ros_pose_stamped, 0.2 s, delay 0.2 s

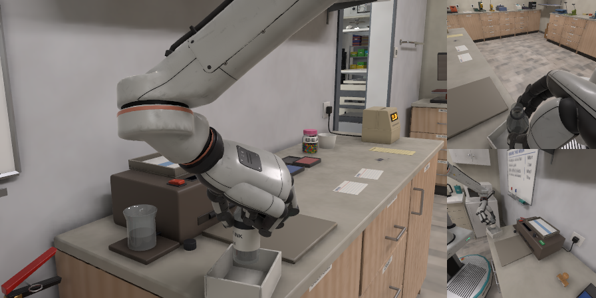R 353 251 137, 55 -3 -84, -5 -100 0, 37, tips 21 36 176, 34 95 178, 8 94 178, -14 61 80, -31 60 73. Camera -271 380 394, 97 -14 -21, -15 -99 -2
pose: {position: {x: 0.3530, y: 0.2507, z: 0.1374}, orientation: {x: 0.958, y: -0.025, z: 0.285, w: 0.006}}
gripper: {position: 0.0374}
thumb: {thumb_x: 0.0212, thumb_y: 0.0357, thumb_z: 0.1764}
index: {index_x: 0.0341, index_y: 0.0947, index_z: 0.1778}
middle: {middle_x: 0.0084, middle_y: 0.0941, middle_z: 0.1777}
ring: {ring_x: -0.0140, ring_y: 0.0607, ring_z: 0.0796}
little: {little_x: -0.0312, little_y: 0.0599, little_z: 0.0725}

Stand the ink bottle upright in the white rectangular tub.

pose: {position: {x: 0.3526, y: 0.2530, z: 0.1053}, orientation: {x: 0.957, y: -0.025, z: 0.291, w: 0.008}}
gripper: {position: 0.0225}
thumb: {thumb_x: 0.0234, thumb_y: 0.0552, thumb_z: 0.1718}
index: {index_x: 0.0327, index_y: 0.0845, index_z: 0.1753}
middle: {middle_x: 0.0080, middle_y: 0.0838, middle_z: 0.1742}
ring: {ring_x: -0.0142, ring_y: 0.0610, ring_z: 0.0795}
little: {little_x: -0.0307, little_y: 0.0599, little_z: 0.0724}
